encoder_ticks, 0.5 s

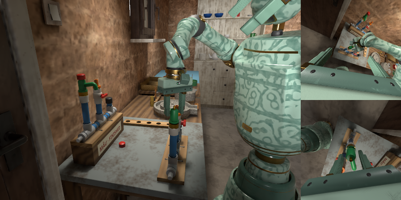R joints 131 -9 -127 70 160 -81 160, 515 51 1002, 0 0 -100, 98 20 0, 45. L joints 115 61 -48 110 -109 117 9, 436 237 1285, 48 -48 -73, -32 -87 36, 110. Torso joints 277. Base. Camera 729 627 1242, -21 -93 -31, -98 22 -1
3539,1950,600,2845,3864,1128,3868,45,3362,2739,1498,3303,807,3378,2150,110,277,0,0,2048

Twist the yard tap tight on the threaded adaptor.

3443,2014,792,2837,3730,966,3510,45,3362,2739,1498,3304,807,3378,2150,110,277,0,0,2048
